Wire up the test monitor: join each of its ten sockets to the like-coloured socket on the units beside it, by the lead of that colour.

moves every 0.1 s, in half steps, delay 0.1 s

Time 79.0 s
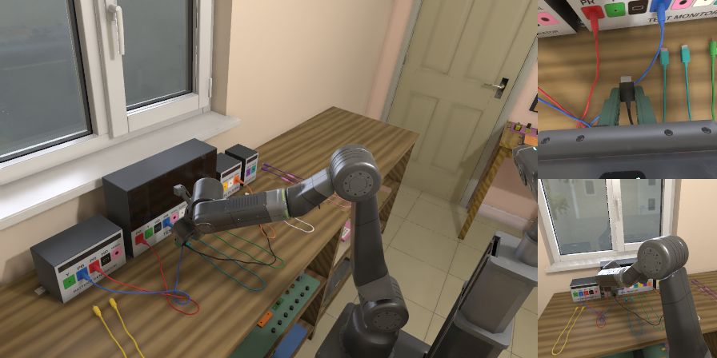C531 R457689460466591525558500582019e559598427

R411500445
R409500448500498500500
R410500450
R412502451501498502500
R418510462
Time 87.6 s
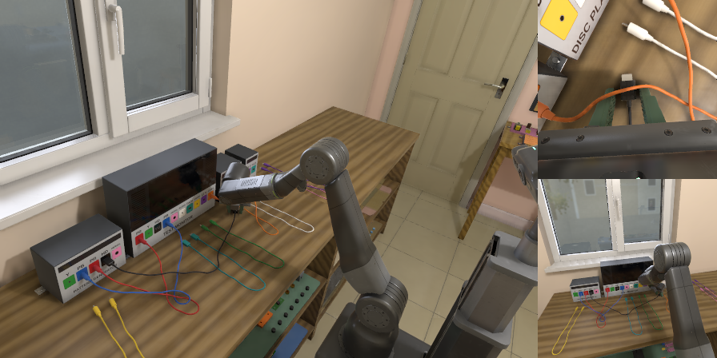C531 R492712535501591542600500499033e549609458

R502498499500502500490
R499498498500502500471
R500498500500500500500
hold
R502500499
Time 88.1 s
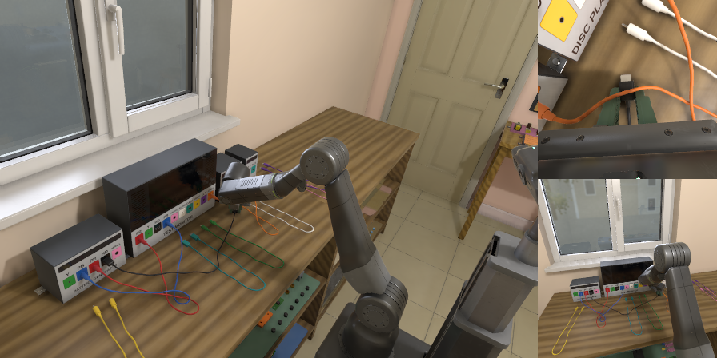C531 R492712535501591542600500499019e549609458

hold
hold
R502496466
R501488435500498500500
R502468429500490500500
R501446439500482500500
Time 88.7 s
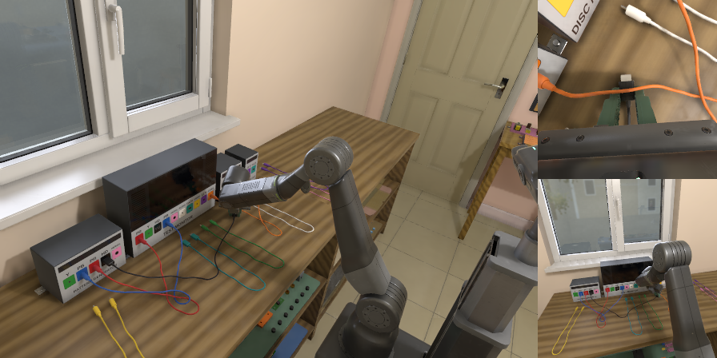C531 R492711527500590543600500500019e551607455

R500424444498474501500
R495412443498470501500
R488422431500466500500
R477444417499464498500
R467472410499462498500
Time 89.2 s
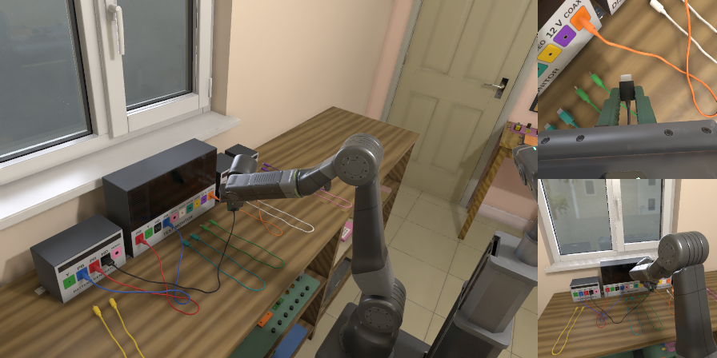C531 R490691510488591541596500527019e565598442

R459490410500462500500
R448500415499462502500
R436502425498462501500
R419502439500462500500
R407502448500464500500
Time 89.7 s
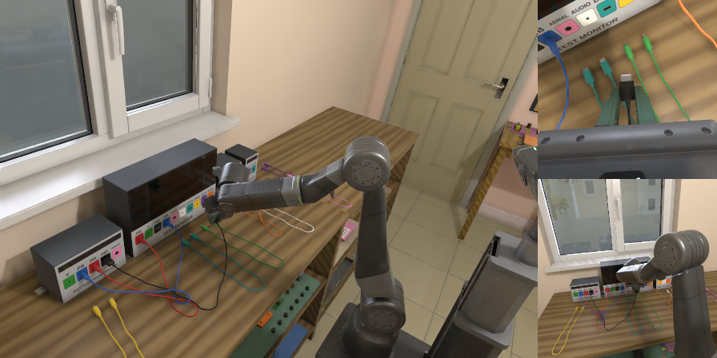C531 R476689487475591534580500559019e567596434

R400502459498466501500
R399502468498466501500
R401510477501470502500
R411520487501476502500
R432534502
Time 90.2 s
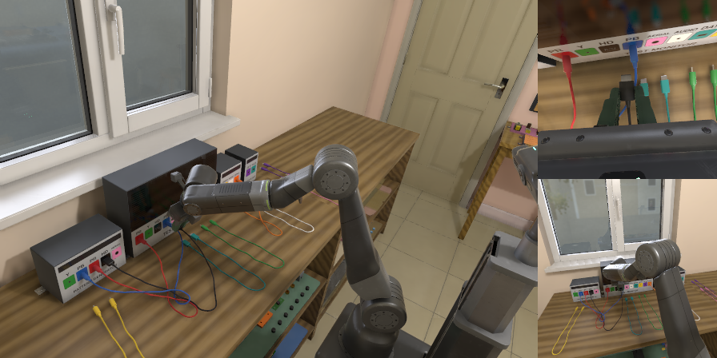C531 R448691478466591525559499581019e551603434

R454542514
R479528515
hold
R504496501
R504498499500498500500
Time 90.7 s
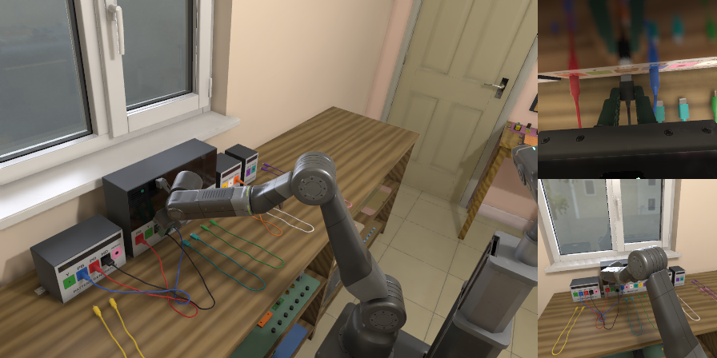C531 R440698480465591524556500583019e540610436

hold
R502498501
hold
R499498504
R494498508
R490498509
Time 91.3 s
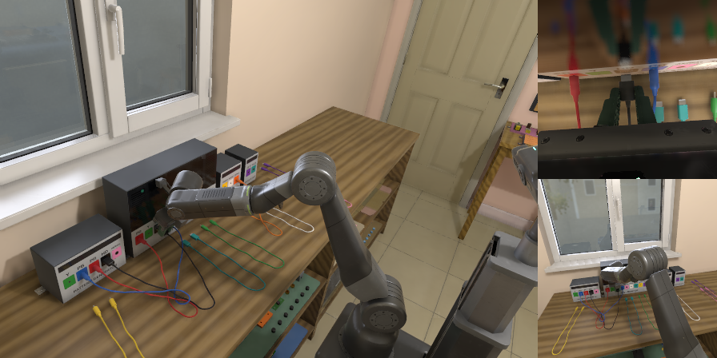C531 R439698480465591524556500583019e540610436

R488498510
hold
hold
R488498508
R483498511
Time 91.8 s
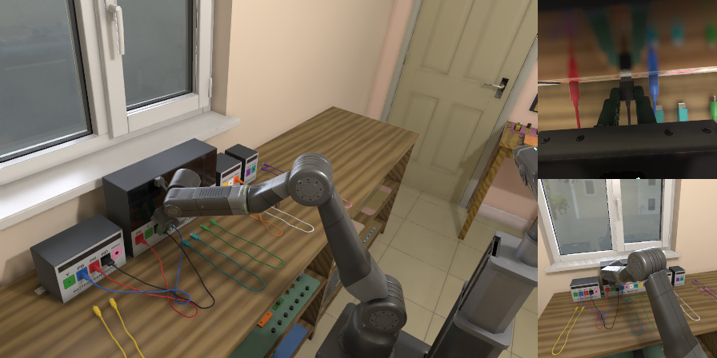C531 R438698481466591523556500583019e538611437

R481498514
R479498515
hold
hold
R497498503
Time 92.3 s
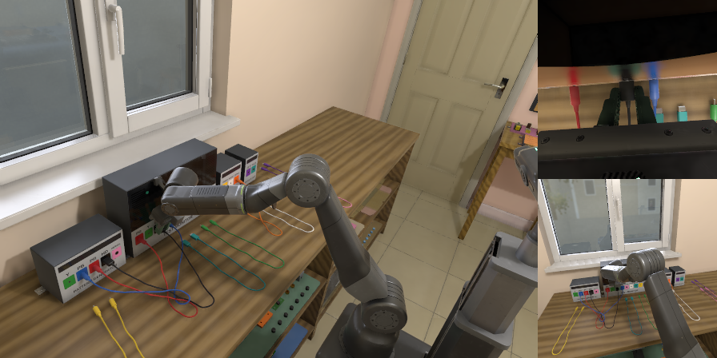C531 R437698482467592523556500583019e536613438

R504498499
R507498496
hold
hold
R504496499500500500500
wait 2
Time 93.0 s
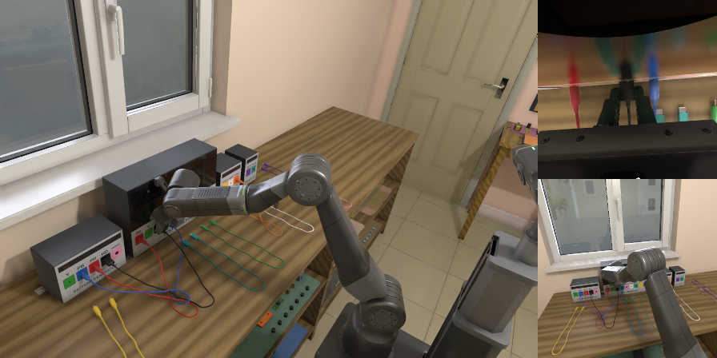C531 R437698482465591524556500583019e538611437

hold
R504496499500500500511
hold
hold
hold
R503496497500500500494
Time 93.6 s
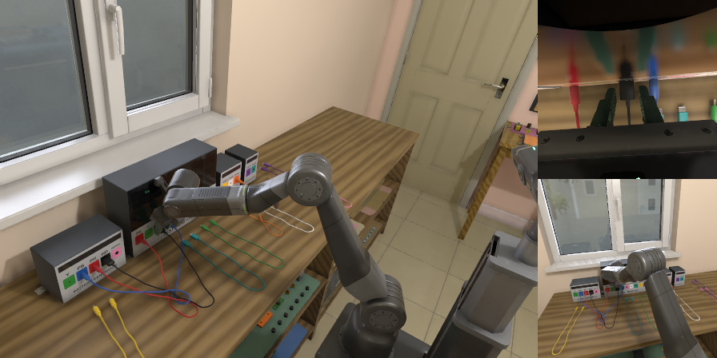C531 R437698482465590524556500583030e538611437

R509480487
R514458471
R509454445498504501500
R494470423500506500500
R481486408500508500500
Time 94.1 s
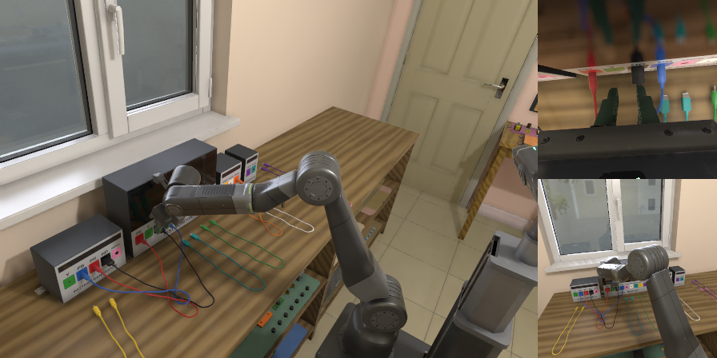C531 R439691475465591524557500582024e542608434

R475494401500510500500
R472498400500510500500
R472500400500510500500
R473500402498512501500
R473502402498512501500
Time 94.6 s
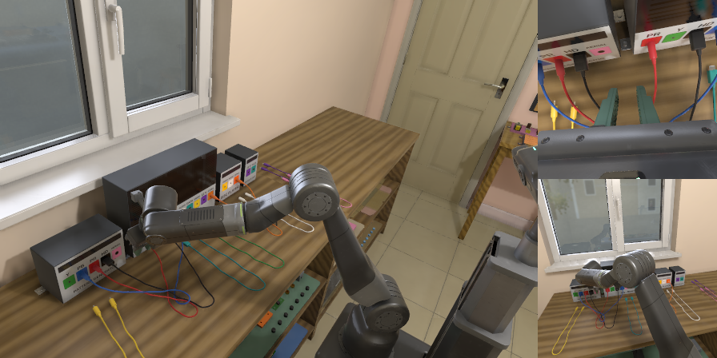C531 R432690449468591527564500577024e538610422

R473508402500510500500
R473514404500508500500
R476518413500508500500
R480520427501506502500
R489514455
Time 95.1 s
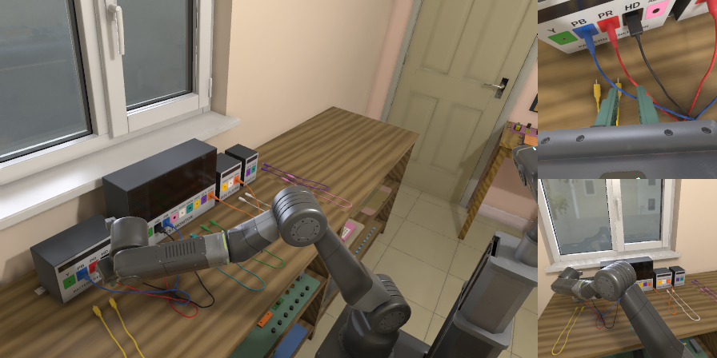C531 R423694421471591531571499570024e530618410

R497504484498502501500
hold
hold
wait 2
R502496501
R503496503
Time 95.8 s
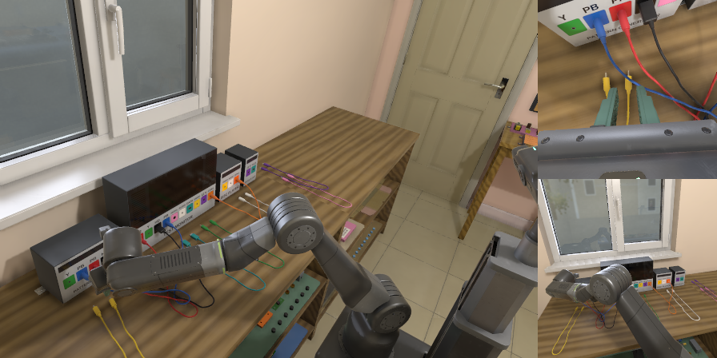C531 R422695417471591530572500569024e528621407

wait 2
R502498501
hold
R503502497
R507510483500502500500
R509524481500508500500
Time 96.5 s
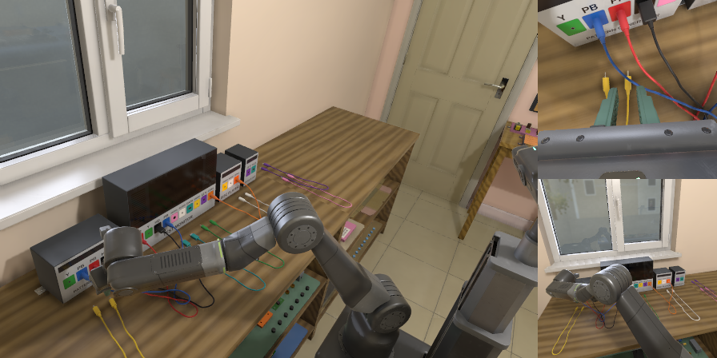C531 R422695417471591530572500569024e528621407

R499544496500512500500
R488554516500510500500
R485550525500506500500
R490540524501504502500
R495532518
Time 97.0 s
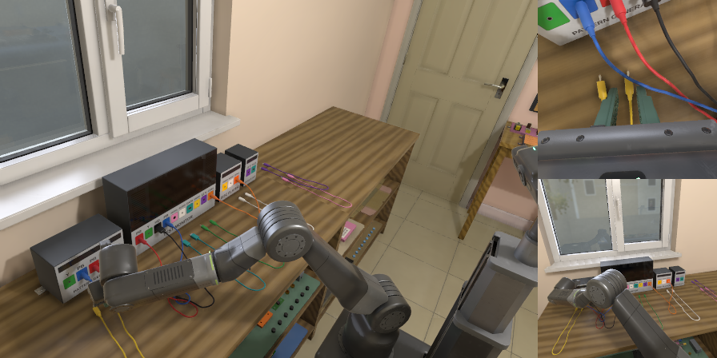C531 R420707418474591533577500563024e523626406

R499522511
R501510504
hold
hold
R502496501500500500476
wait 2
